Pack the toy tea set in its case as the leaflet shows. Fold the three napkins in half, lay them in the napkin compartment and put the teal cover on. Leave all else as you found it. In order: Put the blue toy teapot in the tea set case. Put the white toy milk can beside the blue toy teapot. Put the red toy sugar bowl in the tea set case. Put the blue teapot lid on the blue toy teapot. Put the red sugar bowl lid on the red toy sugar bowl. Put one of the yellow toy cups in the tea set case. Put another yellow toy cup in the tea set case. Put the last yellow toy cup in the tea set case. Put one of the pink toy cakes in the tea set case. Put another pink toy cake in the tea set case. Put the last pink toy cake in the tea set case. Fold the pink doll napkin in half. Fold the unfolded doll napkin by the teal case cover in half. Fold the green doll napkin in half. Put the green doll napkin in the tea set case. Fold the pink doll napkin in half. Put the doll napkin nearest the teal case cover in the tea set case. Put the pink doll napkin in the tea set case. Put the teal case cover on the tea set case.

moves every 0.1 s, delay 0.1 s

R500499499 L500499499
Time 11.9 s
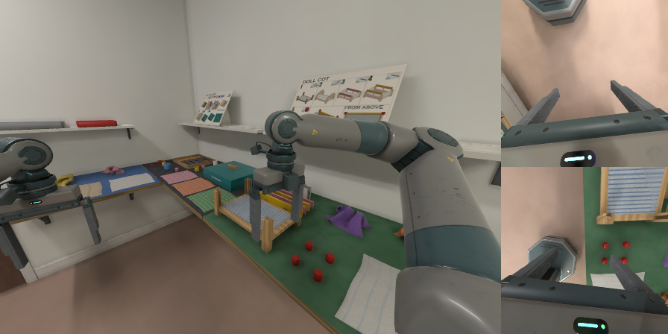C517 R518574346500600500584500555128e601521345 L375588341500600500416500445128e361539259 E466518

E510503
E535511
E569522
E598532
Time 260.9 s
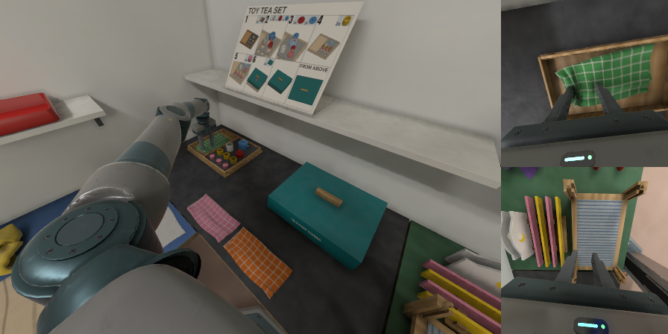C542 R627601235498600502422499437036e645545151 L436651462495600505569500572061e436565376 E538542

L498500496
L498500496
L498500497
hold
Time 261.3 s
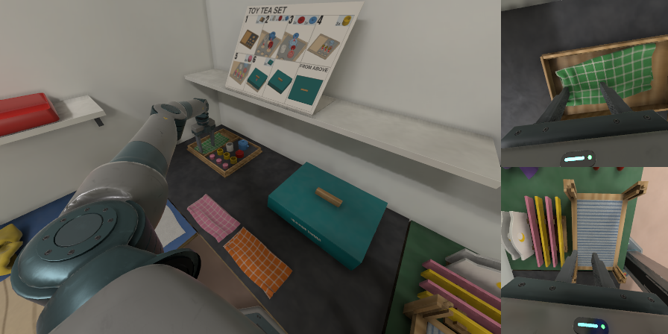C542 R627601235498600502422499437036e645545151 L435651461495600505569500573077e433564376 E538542

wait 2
L500497498
L500494498
L500489498
L499484498501500500497
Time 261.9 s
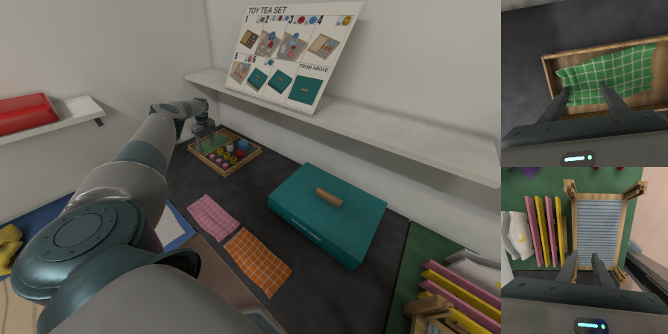C542 R627601235498600502422499437036e645545151 L435650461495600505569500572077e431562375 E538542

L498480495502503500500e480479496
L497478491503506499500
L496477485504510498500
L494477482505513498496
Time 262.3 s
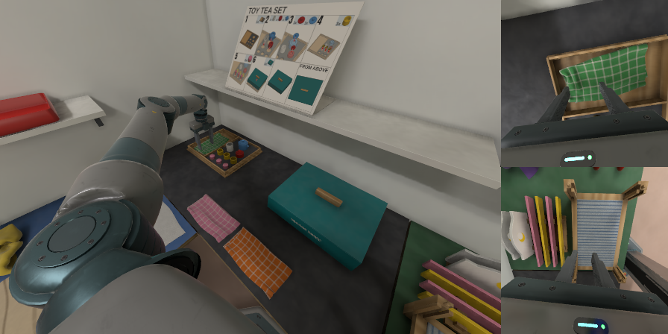C542 R627602235498600502422499437036e645545151 L434645460495600507571499570074e424556374 E538542

L495479482505513498500
L496484486504511499500
L499490491
hold
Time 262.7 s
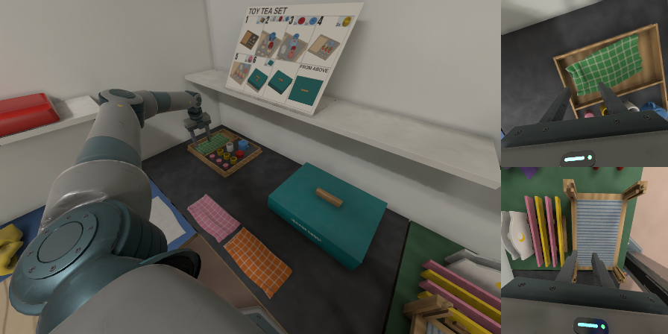C542 R627602235498600502422499437036e645545151 L433638455498599513581493558070e408550367 E538542

hold
hold
hold
L499498491500504500497
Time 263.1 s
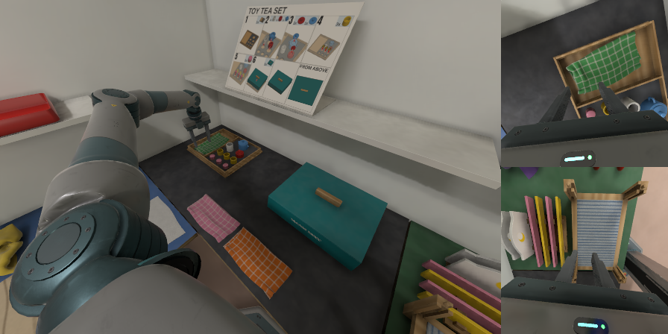C542 R627602235498600501422499437036e645545151 L433637454499599514582493557070e406549366 E538542

L500498482499508501494
L500497470498514501500
L502496461498517501496
L501496456498520502500
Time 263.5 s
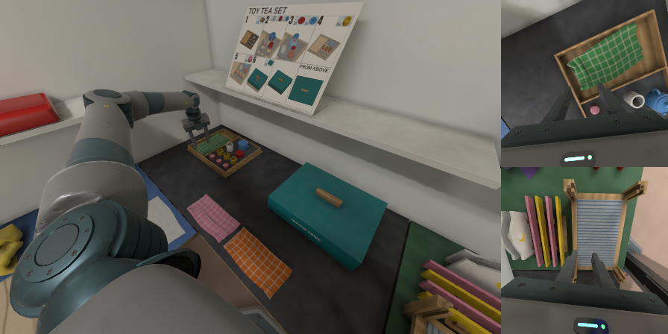C542 R627602235498600502422499437036e645545151 L433636449499599513587494549064e401549364 E538542

L502496455498521502496
L502496455497521502500
L502496455497521501496
L501496454497521501500
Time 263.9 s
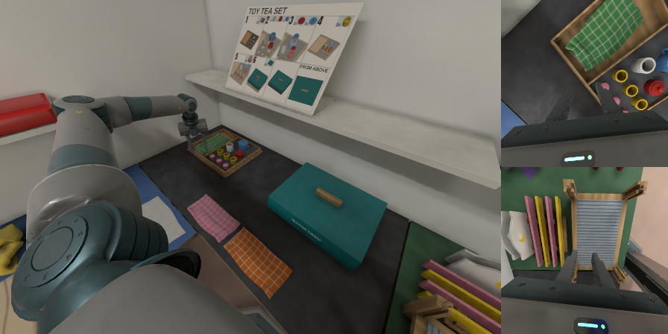C542 R627602235498600502422499437036e645545151 L433635433499599511597498526056e389550356 E538542

L501497454497521501500
L503498453497521501500
L505500452497520501496
L508503450497520501500
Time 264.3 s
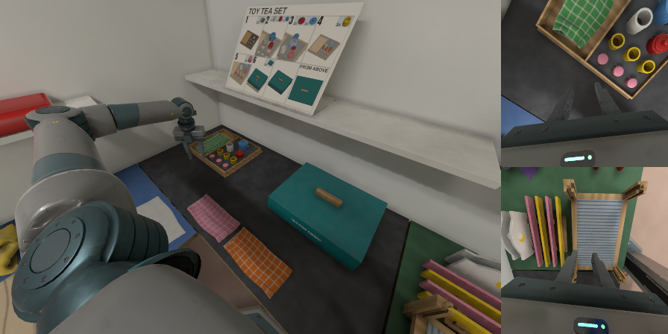C542 R627602235498600502422499437036e645545151 L434635417500600509600500500052e379554347 E538542

L510506448497520500500
L511507446497520500500e485511481
L511507446497520500500e487513482
Re500498500 L512507447498520501500
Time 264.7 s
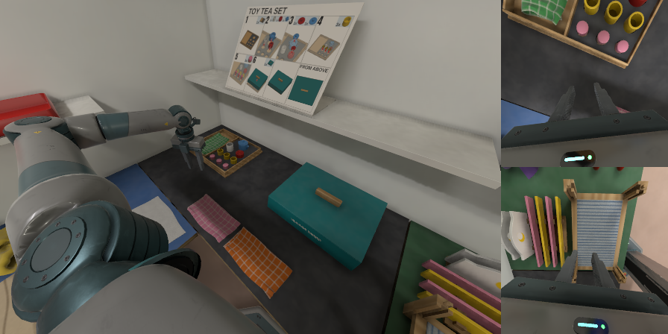C542 R628602235498600502422499437036e645545151 L437636399501600506597501475048e372557340 E538542

L512507447498520501497
L512508447498520500500
L511509447497519500500e491507487
L510510452497518499500e494506490
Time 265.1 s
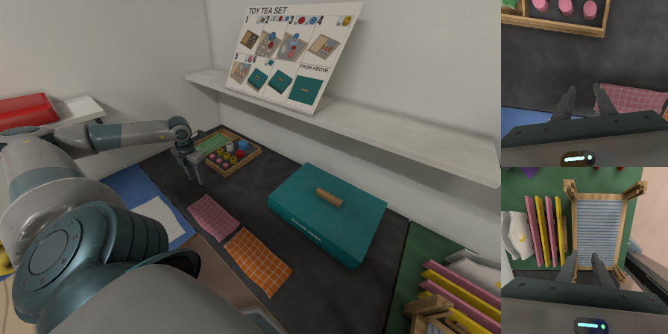C542 R628601235498600502422499437036e645545151 L441639380501600504587501451045e368560334 E538542

L509512459497515499500e496506493
L507516470498512499500e499501498
L505519479499508499500e501495502
L503517485499506499500
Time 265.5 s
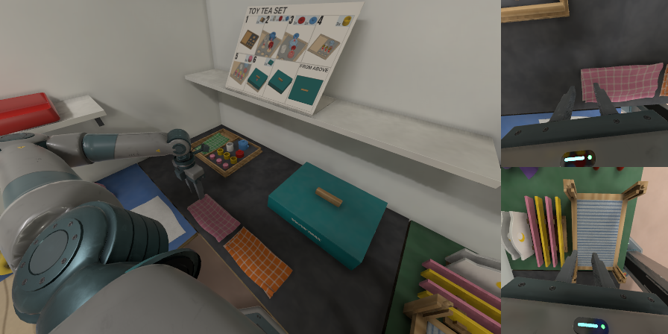C542 R628601235498600502422499437036e645545151 L444644365502600501576500435045e366562331 E538542

L502513490499504499500
L502507494
hold
hold
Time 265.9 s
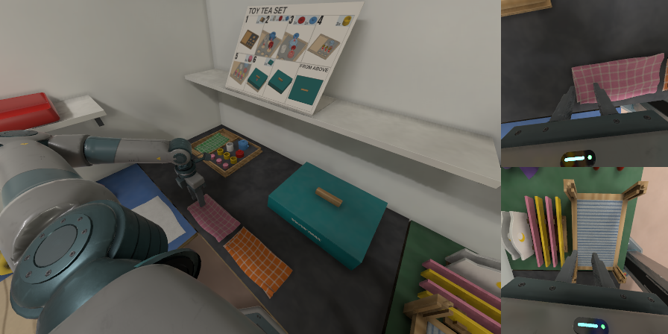C542 R628601235498600502422499437036e645545151 L445649361502600500572498430045e366560332 E538542

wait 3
L499499500
hold
L499500500
L500500500
hold
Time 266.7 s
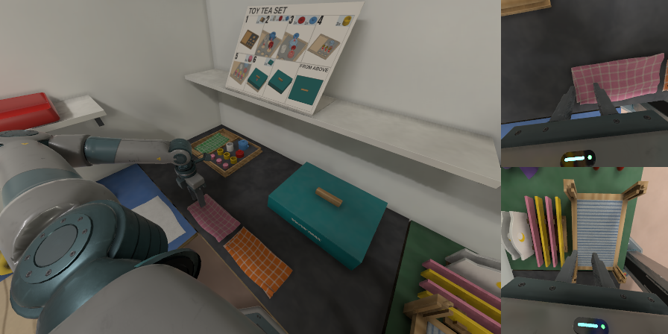C542 R628601235498600502422499437036e645545151 L445649361503600500572498430045e366560332 E538542

hold
hold
L499500499
L499502499
L499505499
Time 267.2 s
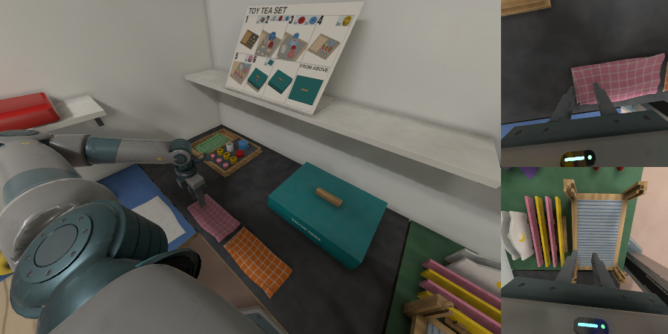C542 R628601235498600502422499437036e645545151 L445650361503600500572498430045e366560332 E538542

L499507499
L499508499
L499507499
L500506499
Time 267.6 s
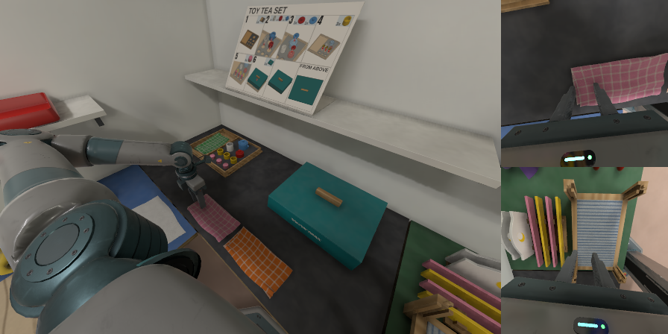C542 R628601235498600502422499437036e645545151 L445652361502600500572498430045e367560333 E538542

L500504499
hold
L500502499500500500497
L500502499500500500509
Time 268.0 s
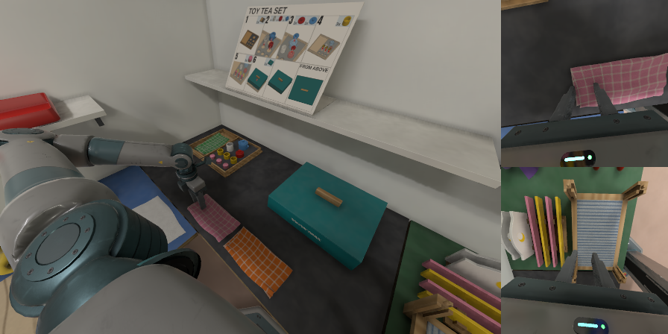C541 R628601235498600502422499437036e645545152 L445654361502600500572498430045e367560333 E538542

L500501499
hold
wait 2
L500501499500500499495
L501501498500500499490
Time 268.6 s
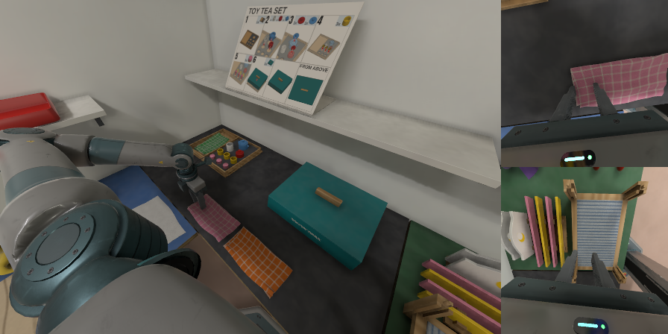C541 R628601235498600502422499437036e645545152 L445654361502600500572499430044e367560334 E538542

L502501497
L503501497499500500496
L503501496
L503501496500500499495
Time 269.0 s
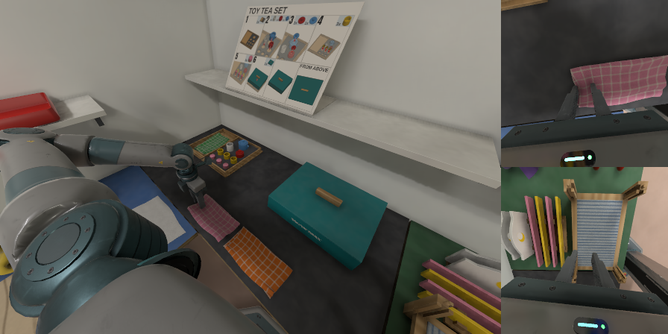C542 R628601235498600502422499437036e645545152 L445654361502600500572499430031e368560334 E538542

L502501496500500499500
L502501496500500499496
L502501496
L502501496499500499495
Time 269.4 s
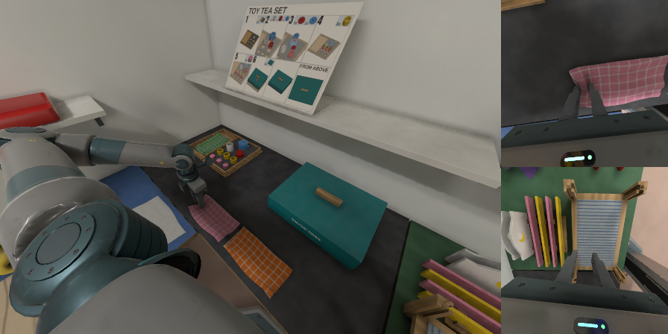C542 R628601235498600502422499437036e645545152 L446654360502600500572499430022e368559334 E538542

L502501496
L502501496500500500495
L502501496500500500500
L502501496500500500497
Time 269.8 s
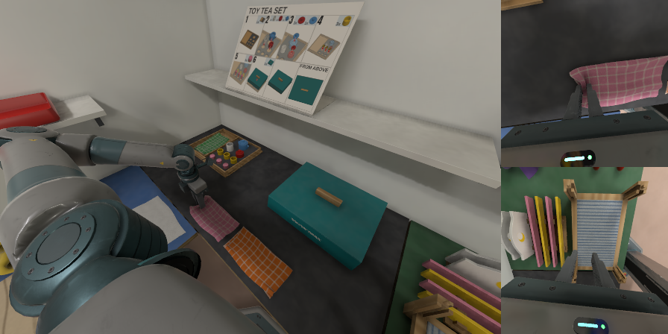C542 R628601235498600502422499437036e645545151 L447654359502600500572499430013e368559335 E538542

L502501496
L502501496499500499497
L502501496
L502501496
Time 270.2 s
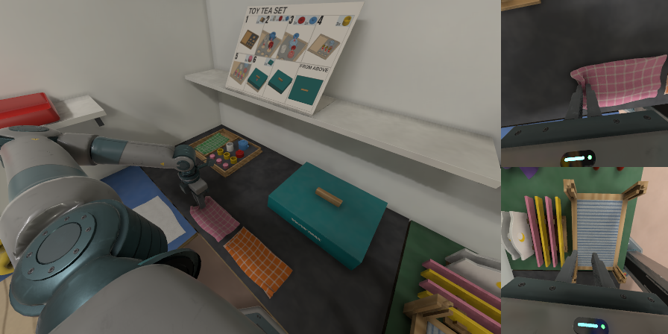C542 R628601235498600502422499437036e645545151 L447654359502600500572499430009e369559335 E538542

L503501496
hold
L502501497
hold
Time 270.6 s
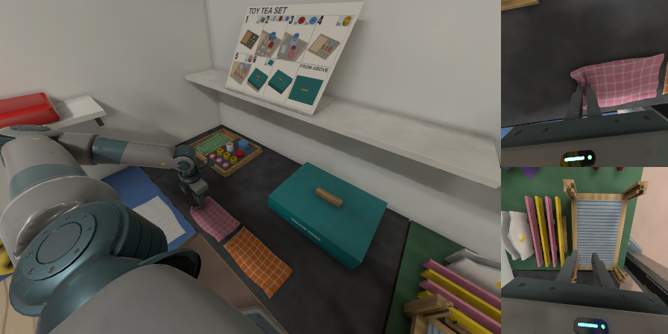C542 R628601235498600502422499437036e645545151 L448654358502600500572498430009e369559336 E538542

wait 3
L501500498
L501499498
L501497498
L501495498500500500500
L500493498
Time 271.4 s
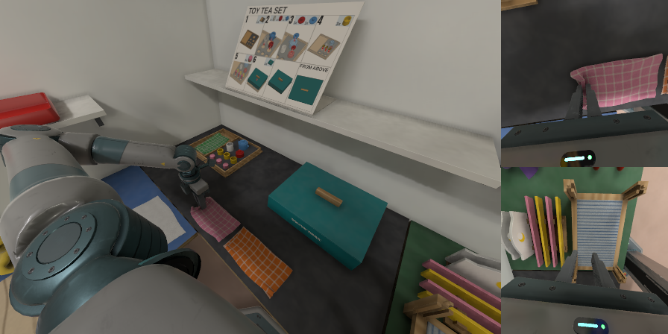C542 R628601235498600502422499437036e645545151 L448653358502600500572498430009e369559336 E538542

L500493498
L500495498
L500497499
hold
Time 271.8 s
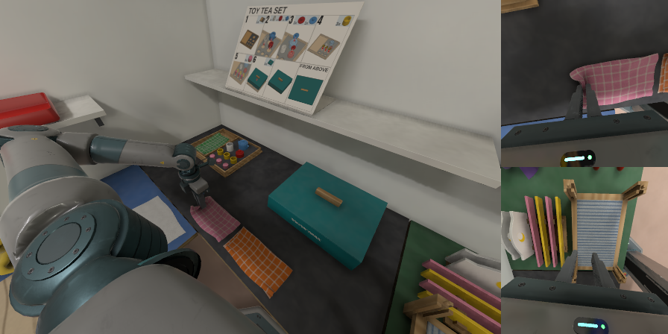C542 R628601235498600502422499437036e645545151 L448651357502600500572498430009e369559335 E538542

hold
L500499499
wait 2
L499495500
L499489500501500500500
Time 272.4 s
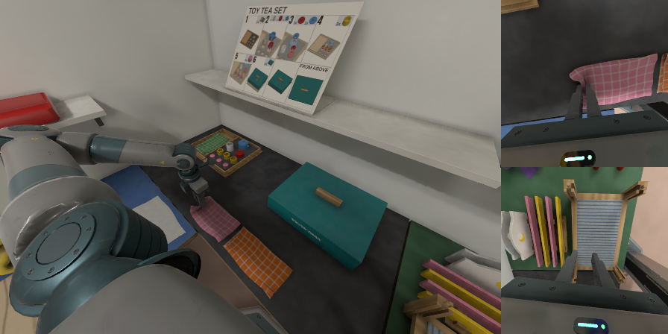C542 R628601235498600502422499437036e645545151 L449651357502600500572498430009e369559335 E538542

L500481500
L501476499
L500473500501500500500
L500472501
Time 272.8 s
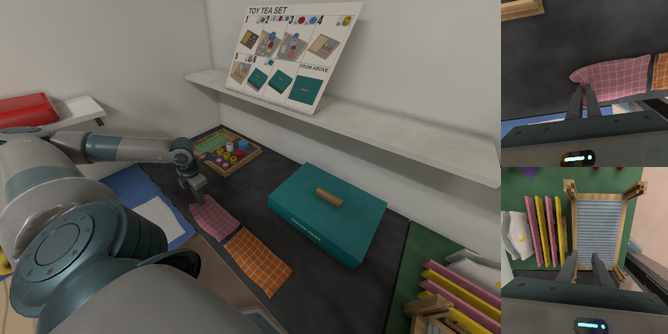C542 R628601235498600502422499437036e645545151 L449644357502600501572499430009e368559334 E538542

L499470502502500499500
L498469504502500499500
L497466507503500498500
L496464509
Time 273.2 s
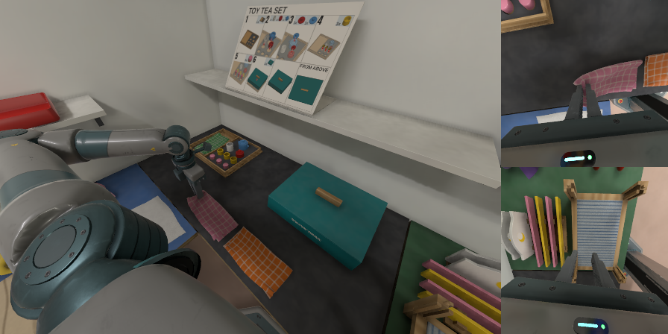C542 R628601235498600502422499437036e645545151 L448633359503600503572500430009e366559331 E538542

L495463509502499498500
L495463510502499498500
L494464512503499498500
L493464514503499498500
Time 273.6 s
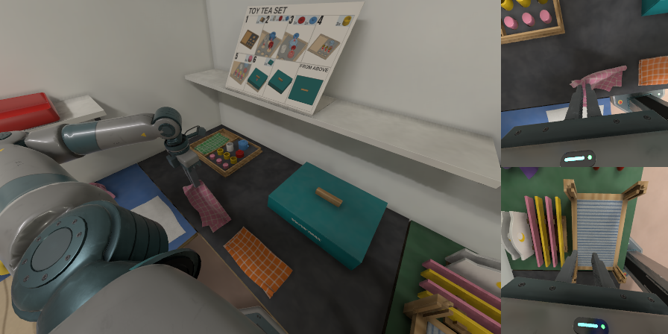C542 R628601235498600502422499437036e645545151 L447620362506600506572500431009e364560328 E538542

L491465517503498498500e500504499
L490466520503497498500
L489466521503496498500
L489467521503495498500
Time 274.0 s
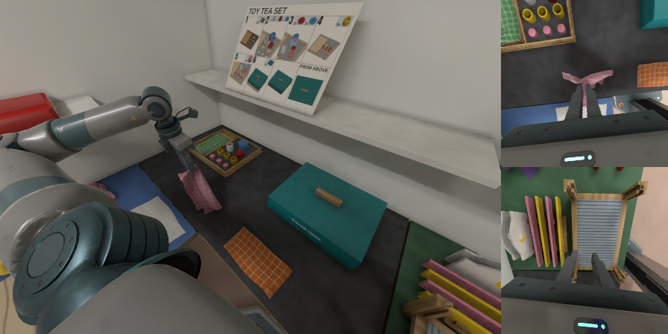C542 R628602235498600502422499437036e645545151 L444608369509599510574500433009e363561327 E538542

L489470521502493498500
L489475521502490499500
L488482521501485499500
L488488521501482500500
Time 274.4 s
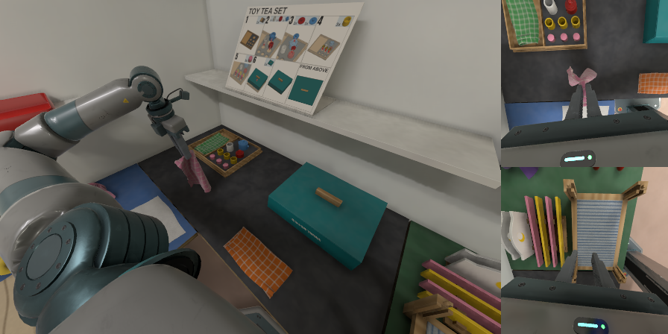C542 R628602235498600502422499437036e645545151 L440598377510599513580500441009e364560328 E538542

L488492521501479500500
L488492521502479500500
L488492521502478500500
L487492520502479500500
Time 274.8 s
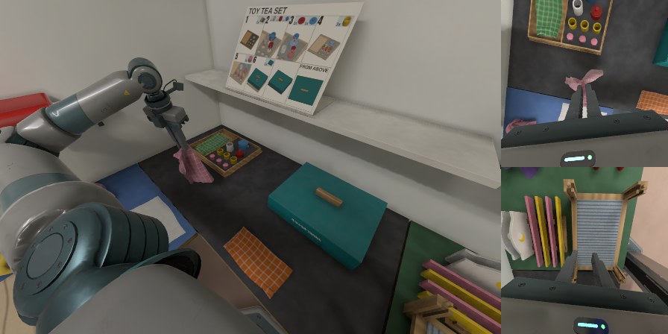C542 R628602235498600502422499437036e645545151 L436595385507598517593500463009e365559330 E538542

L487493520502479500500
L488493520502479500500e506500508
L489494520502478499500
L490496519501478499500
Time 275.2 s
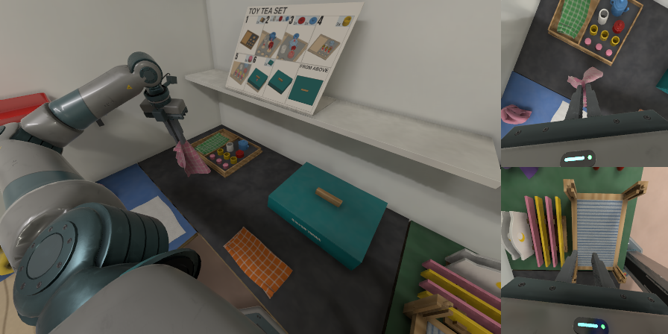C542 R628601235498600502422499437036e645545151 L432592393503598519599500489008e366557332 E538542

L490498518501479499500
L490499518501479499500
L490498519501479499500
L490498519501479499500
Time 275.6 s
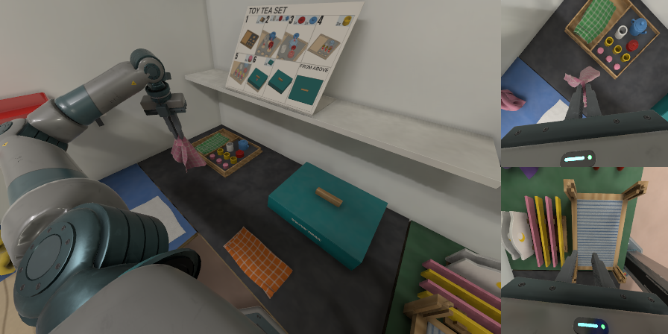C542 R628601235498600502422499437036e645545151 L428592400499598520599498516008e368556335 E538542

L490498518501479499500
L490499518501478499500
L490498518502478499500
L490499519502479499500
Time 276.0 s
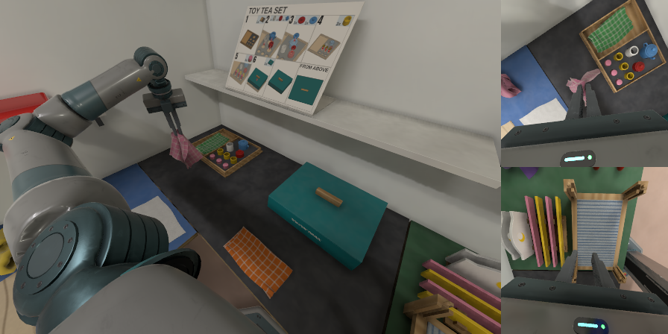C542 R628601235498600502422499437036e645545151 L425592407495598520591496542008e371554338 E538542

L489498523502482499500
L488498528503485498500
L487498533503488498500
L486499536503490497495
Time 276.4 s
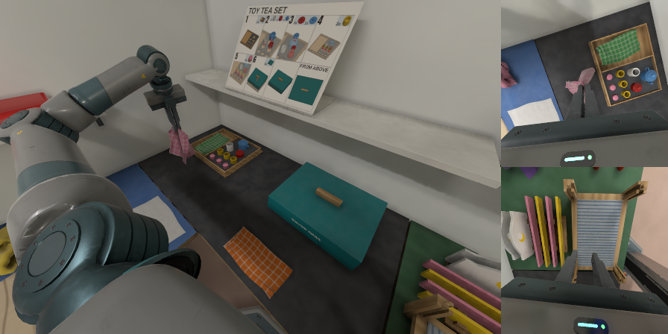C542 R628601235498600502422499437036e645545151 L421591416492598520579493561004e373553341 E538542

L486499538503492497500
L486499537504492497500
L490498529503494498500
L494498515
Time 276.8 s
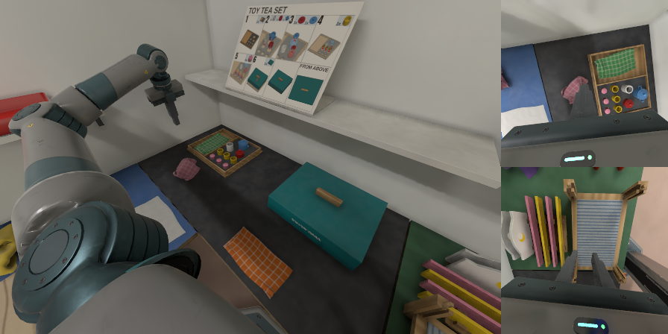C542 R628601235498600502422499437036e645545151 L416592430494597522571489569000e377551345 E538542

L498498504502499500500
hold
L500499499501500500500
hold
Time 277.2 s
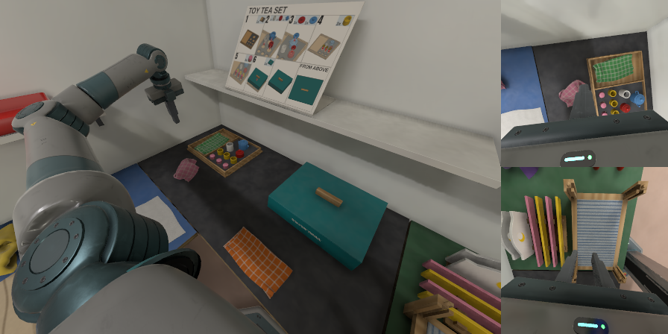C542 R627601235498600502422499437036e645545151 L415591433494597524570487570000e378550346 E538542

hold
L500500498500500500510
L499506493499498499500
L498515486497495498517
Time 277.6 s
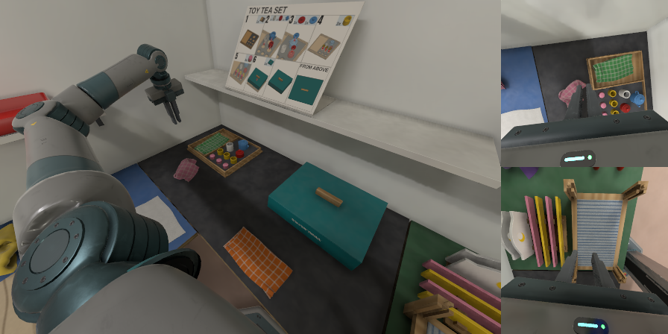C542 R628601235498600502422499437036e645545151 L415592432494597523570487570010e378550346 E538542

L496527477495492497500
L495537470494490497517
L494542466493488496500
L494544464493487496516
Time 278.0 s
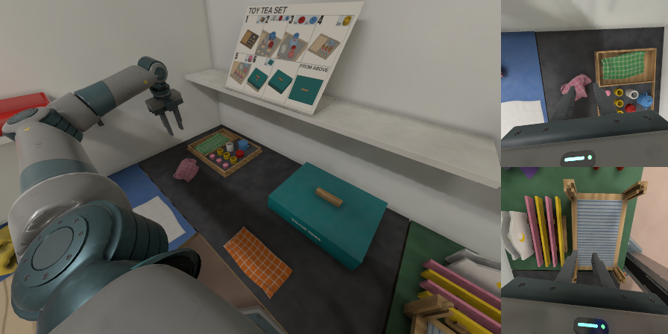C542 R628601235498600502422499437036e645545151 L414602425495598517562490578044e375552343 E538542

L494543465493487496500
L495542466493488497504
L495538469494488497500
L495535472495488498504
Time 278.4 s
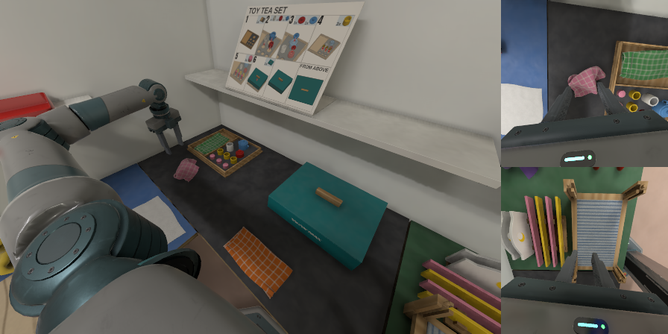C542 R628601235498600502422499437036e645545151 L412618413497600508548494587064e369555336 E538542

L495533473496488498500e493507488
L496532475496489499500
L496526479497491499500
L497520484497493499500
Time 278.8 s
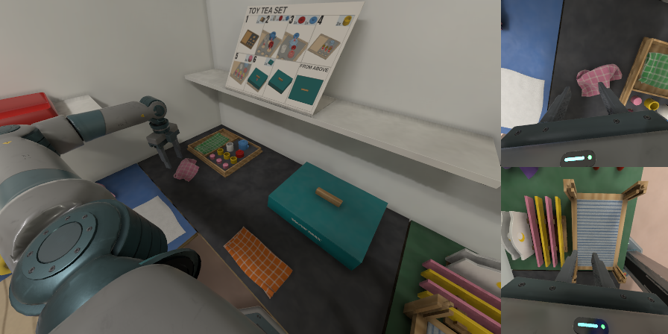C542 R628601235498600502422499437036e645545151 L410631404498600502535498594068e366557331 E538542

L498511490
L499504495499499500503
L500499498500500500500
hold
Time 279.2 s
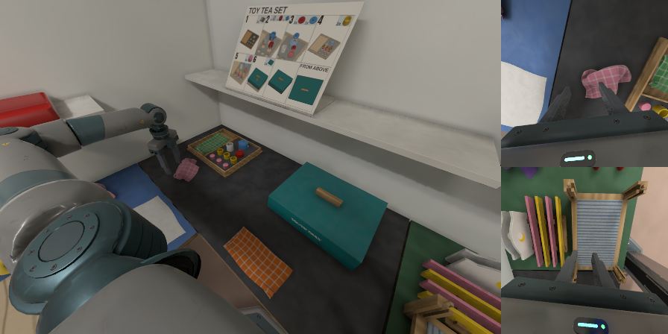C542 R628601235498600502422499437036e645545151 L409635401498600500530500595071e365558329 E538542

hold
L500499499
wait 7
L501499500 B499500500
L502499501 B498500500
L503498502 B496500500
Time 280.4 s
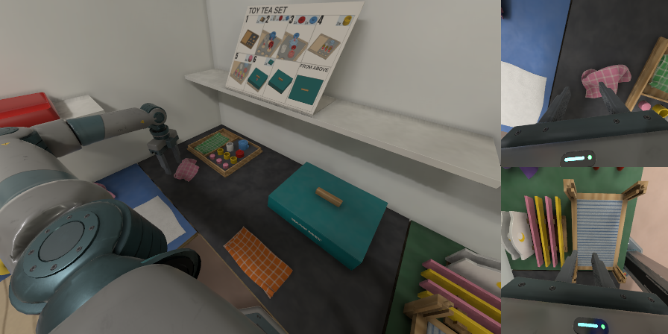C542 R628601235498600502422499437036e645545151 L410635401498600500530500595071e365557329 E538542

L503498503 B495500500
L504498504 B494500500
L505499505 B493500500
L506499506 B492500500
